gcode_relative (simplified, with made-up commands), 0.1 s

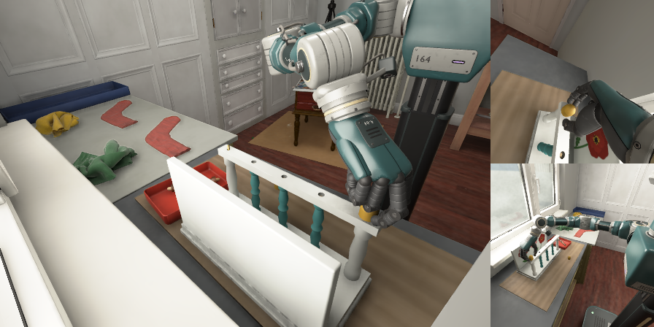R 624 60 209, -1 -1 -100, 35 93 -1, 33, tips 15 23 124, 23 71 126, 6 71 125, -10 40 66, -21 39 60. Base. Camera 952 134 484, -59 -59 -55, -68 73 -5

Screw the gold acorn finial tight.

G91 G1 X0.8 Y-0.3 Z0.6 A0.6 B0.1 C10.9 S33.1
